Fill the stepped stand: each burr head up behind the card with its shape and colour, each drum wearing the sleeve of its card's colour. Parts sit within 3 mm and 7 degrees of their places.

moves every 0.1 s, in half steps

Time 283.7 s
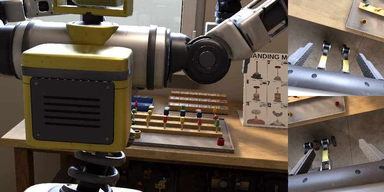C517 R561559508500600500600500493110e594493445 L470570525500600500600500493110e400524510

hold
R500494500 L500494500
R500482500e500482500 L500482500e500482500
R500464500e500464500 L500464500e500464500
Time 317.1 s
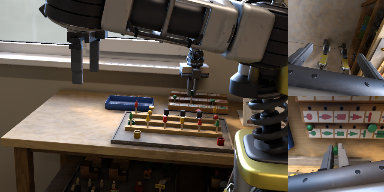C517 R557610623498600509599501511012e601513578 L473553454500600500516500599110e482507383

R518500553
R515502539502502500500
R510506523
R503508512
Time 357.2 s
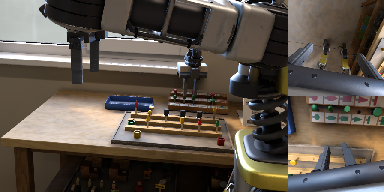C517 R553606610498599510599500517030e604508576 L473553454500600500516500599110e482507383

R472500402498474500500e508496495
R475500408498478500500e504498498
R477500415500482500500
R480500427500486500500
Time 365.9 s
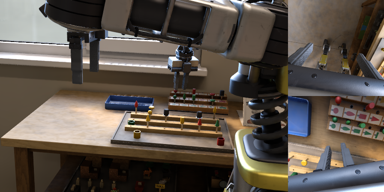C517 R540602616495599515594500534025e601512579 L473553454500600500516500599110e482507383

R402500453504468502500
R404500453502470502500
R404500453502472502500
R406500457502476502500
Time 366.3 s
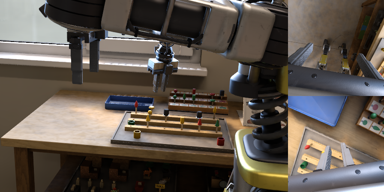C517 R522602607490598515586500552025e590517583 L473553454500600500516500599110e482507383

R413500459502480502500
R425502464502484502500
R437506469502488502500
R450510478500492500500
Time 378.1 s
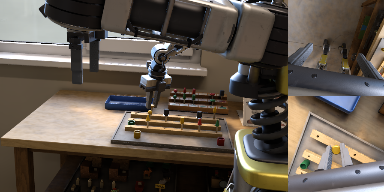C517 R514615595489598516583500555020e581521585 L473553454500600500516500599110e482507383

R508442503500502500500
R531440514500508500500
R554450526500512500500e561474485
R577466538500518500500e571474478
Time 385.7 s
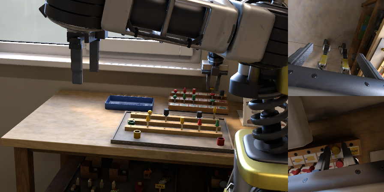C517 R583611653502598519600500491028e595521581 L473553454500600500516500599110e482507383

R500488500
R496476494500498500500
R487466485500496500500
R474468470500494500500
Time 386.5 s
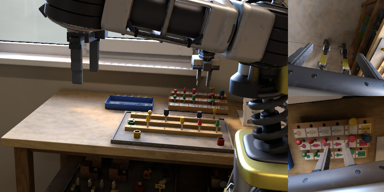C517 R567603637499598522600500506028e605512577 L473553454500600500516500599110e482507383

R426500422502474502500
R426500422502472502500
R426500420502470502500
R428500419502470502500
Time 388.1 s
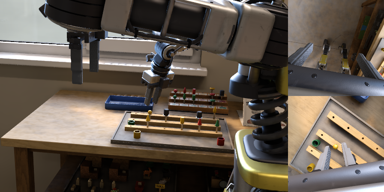C517 R513606578481596522575500566028e585519584 L473553454500600500516500599110e482507383

R494518494
R498510498
R500504500
hold
hold
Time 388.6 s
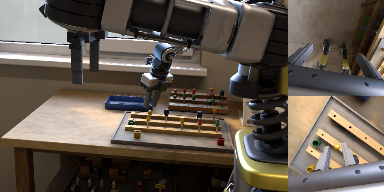C517 R512609577481596522575500566028e583521584 L473553454500600500516500599110e482507383

R502512500
R500522502
R500528502
R500528502
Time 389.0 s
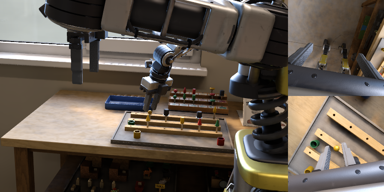C517 R512612578481596522575500566028e581522584 L473553454500600500516500599110e482507383

R500520500
R500512500
R500506500
hold
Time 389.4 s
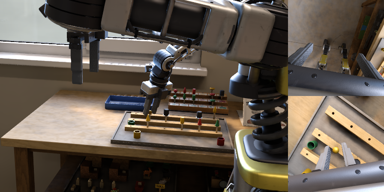C517 R512616578481596522575500566028e580523585 L473553454500600500516500599110e482507383

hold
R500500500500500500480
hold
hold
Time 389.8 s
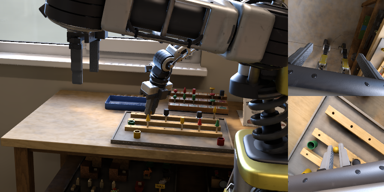C517 R512616578481596522575500566014e580523585 L473553454500600500516500599110e482507383

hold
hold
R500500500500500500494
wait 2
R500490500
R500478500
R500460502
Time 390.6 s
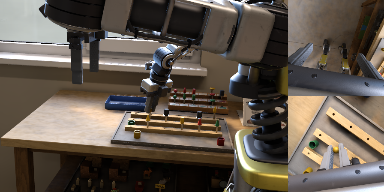C517 R512614578481596522575500566014e581522585 L473553454500600500516500599110e482507383

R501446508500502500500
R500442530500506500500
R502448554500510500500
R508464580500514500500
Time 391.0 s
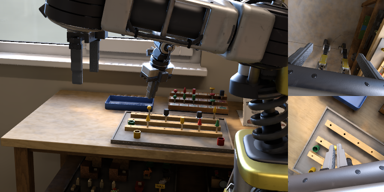C517 R513602584481596523578500563006e587518583 L473553454500600500516500599110e482507383

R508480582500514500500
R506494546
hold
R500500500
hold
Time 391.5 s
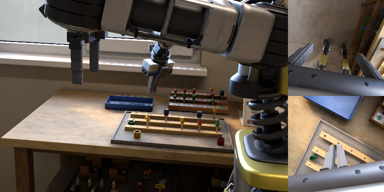C517 R514599595483596524582500558006e589517583 L473553454500600500516500599110e482507383

R500500498500500500510
R498500494498502498500
R495500490494504496500
R493502485490508495500
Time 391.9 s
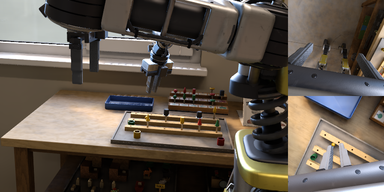C517 R513599594484596522583501556016e588517583 L473553454500600500516500599110e482507383

R492502479487510491500
R492506477485512489500
R494512480481514489500
R497518484479516490500
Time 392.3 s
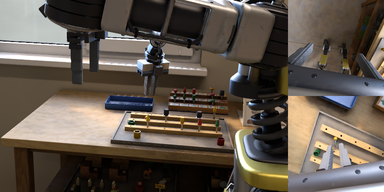C517 R512601589492599513587500550016e583520584 L473553454500600500516500599110e482507383

R499522486477518488500
R501526486475520488500
R499526488473520488500
R501526490473518490500
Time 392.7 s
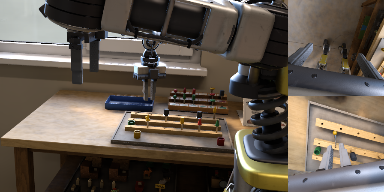C517 R512606586501600496593500537016e577523585 L473553454500600500516500599110e482507383

R501524492475516492500
R500522494479514494500
R500522494484512495500
R502524496488508497500
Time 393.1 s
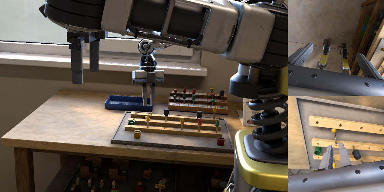C517 R512611584506597476597500525016e572526585 L473553454500600500516500599110e482507383

R502524498494506498500
R500520500
R500514500500500500500
hold
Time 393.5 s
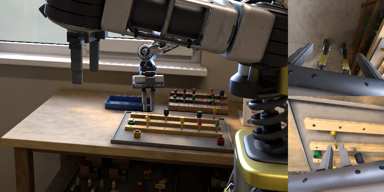C517 R512616584506596473598500522016e570528585 L473553454500600500516500599110e482507383

R500502500
hold
hold
R498510500498504500500
R498518500498506500500
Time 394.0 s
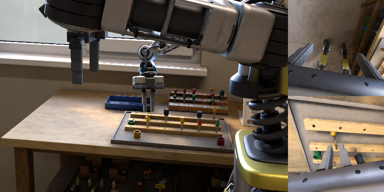C517 R512617584506596473598500521016e570529585 L473553454500600500516500599110e482507383

R498524500
R500526500500502500500
R500524500
R500520500
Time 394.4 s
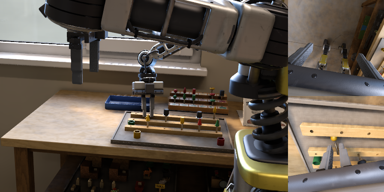C517 R512622584505596472598500519016e568531584 L473553454500600500516500599110e482507383

R500512500
R500506500
hold
R500502500
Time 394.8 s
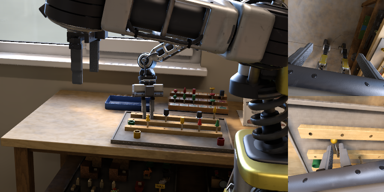C517 R512624584505596472598500519016e567532584 L473553454500600500516500599110e482507383

R500500500500500500484
R500500500
hold
hold
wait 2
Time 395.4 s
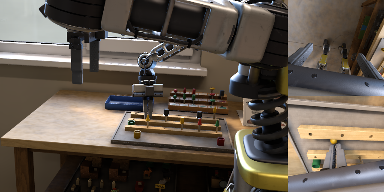C517 R512624584505596472598500519005e567532584 L473553454500600500516500599110e482507383

R500492500
R498480500
R492468499502504500500
R483460493504508500500
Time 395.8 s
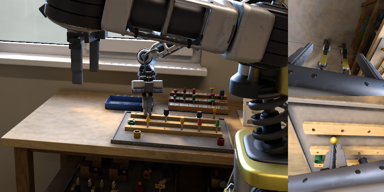C517 R511620584505596473598500518005e568530585 L473553454500600500516500599110e482507383

R463468485508516501500
R444482478510524501500
R436494475512528501500
R438498479516530501500
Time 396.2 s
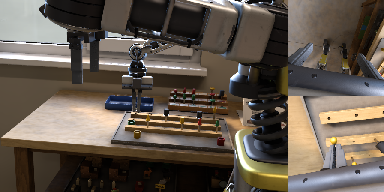C517 R500615580500598479600500502005e565531584 L473553454500600500516500599110e482507383

R442500478516532499500
R444500480516532499500
R446502480516532499500e449510490
R446502480516532497500
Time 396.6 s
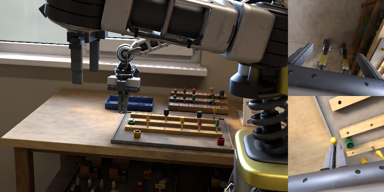C517 R486616575498600493597500475005e556533583 L473553454500600500516500599110e482507383

R446502480516532495500
R448504480516530495500
R448508480514528495500
R448512480512526495500
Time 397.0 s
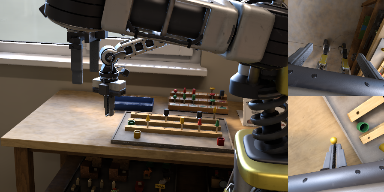C517 R475617571502600504589500454005e543537578 L473553454500600500516500599110e482507383

R452522480510522495500
R461528483508518495500
R473532488506512498500
R485532493
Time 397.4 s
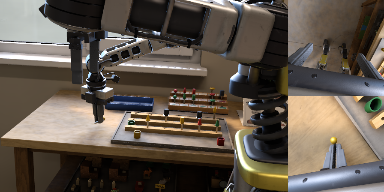C517 R467623567506599509583500444005e531541570 L473553454500600500516500599110e482507383

R494526498
R498516500500500500500
hold
hold
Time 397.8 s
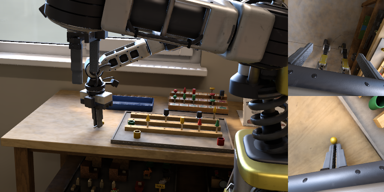C517 R467626567506599509583500444005e530543568 L473553454500600500516500599110e482507383

hold
R500502500
R502508500
R502510498
R500510498
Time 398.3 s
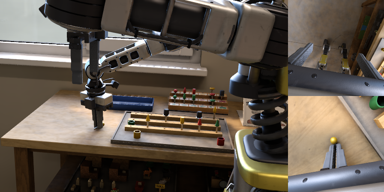C517 R467628567506599509583500444005e530544568 L473553454500600500516500599110e482507383

R500506500
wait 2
R500500500
hold
R500500500500500500512
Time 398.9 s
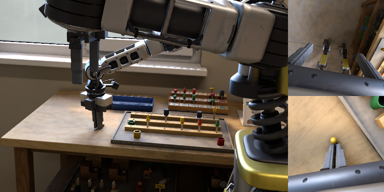C517 R467628567506599509583500444005e529544568 L473553454500600500516500599110e482507383

hold
hold
hold
R500494500
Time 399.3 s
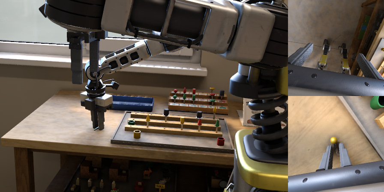C517 R467628567506599509583500444017e529544568 L473553454500600500516500599110e482507383

R500486500
R500476500
R500468500
R500470500
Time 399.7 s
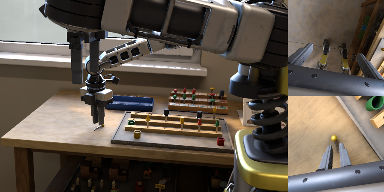C517 R467622567506599509583500444017e530542570 L473553454500600500516500599110e482507383

R500478500
R500488500
hold
hold
hold
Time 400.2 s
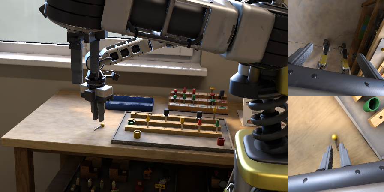C517 R467620567506599509583500444017e531541570 L473553454500600500516500599110e482507383

R500500500496500502510
R502500500494500504500
R502500502489500507500
R502500504483500511500
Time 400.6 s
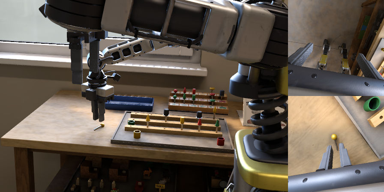C517 R467620567503600504583500444017e533541572 L473553454500600500516500599110e482507383

R502500504477500516500
R502500502473500518500
R502500500471500518500
R500498500469500520500
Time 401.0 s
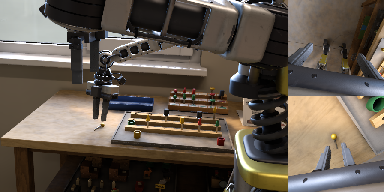C517 R468620568492599487583500444027e541541576 L473553454500600500516500599110e482507383

R500496502469500520500
R500496502469500520500
R500496502469500520500
R500496502469500520500
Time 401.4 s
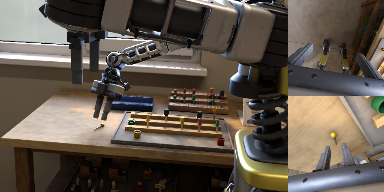C517 R468619568475589463583500444027e547543578 L473553454500600500516500599110e482507383

R502496502471500518500
R502496502475500518500
R502496504479500516500
R502496504481500514500
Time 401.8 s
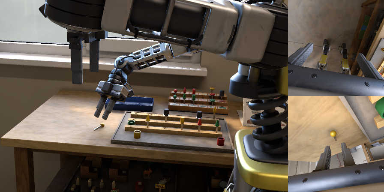C517 R468618569464577447583500444027e551547577 L473553454500600500516500599110e482507383

R502498504485500509500
R504500506489500507500
R504502506
R504506504
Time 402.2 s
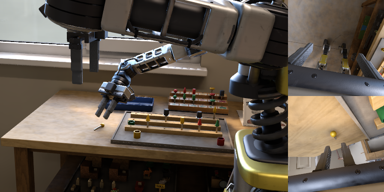C517 R469618570460569440583500444027e551549576 L473553454500600500516500599110e482507383

hold
hold
hold
R498508498
R498518498
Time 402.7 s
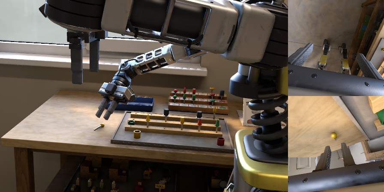C517 R469619570460570440583500444027e550550576 L473553454500600500516500599110e482507383

R500526498
R500526500
R500524500
R500518500
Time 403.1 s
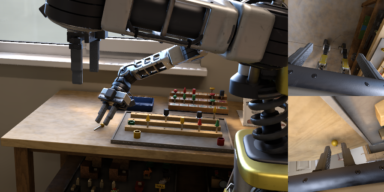C517 R469625570460570440583500444027e548553574 L473553454500600500516500599110e482507383

R500512500
R500508502
R500504500
hold
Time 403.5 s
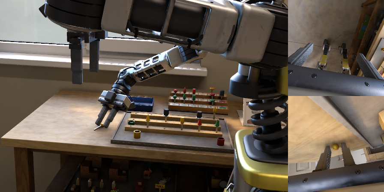C517 R469627570460570440583500444027e547554573 L473553454500600500516500599110e482507383

R500500500500500500482
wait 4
R500500500500500500494
hold
hold
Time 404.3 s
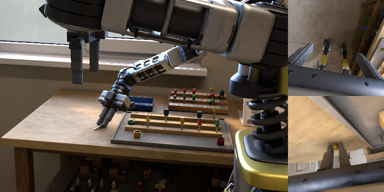C517 R469627570460570440583500444014e547554573 L473553454500600500516500599110e482507383

R500490500
R502478500
R502458504504500498500
R505440510508498495500
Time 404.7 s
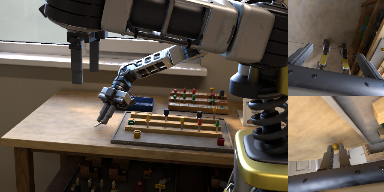C517 R469622570460571441583500444014e550551575 L473553454500600500516500599110e482507383

R514426525513496491500
R526422546519496484500
R537434567527496482500
R546450581531494482500
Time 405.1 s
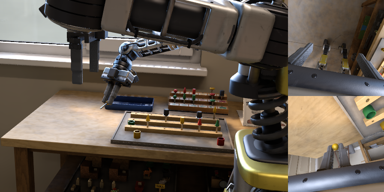C517 R474606580469582452584500446014e555539581 L473553454500600500516500599110e482507383

R551468584531494482500
R551482582531494482500
R552490580533494481500
R554494578533494481500
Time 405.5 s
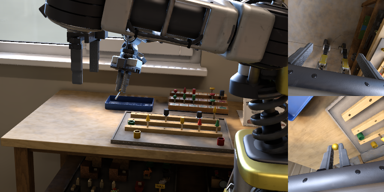C517 R484601595482593469587500450014e558533583 L473553454500600500516500599110e482507383

R554498574533494481500
R554502574533494481500
R554502570533494481500
R556500570533494483500
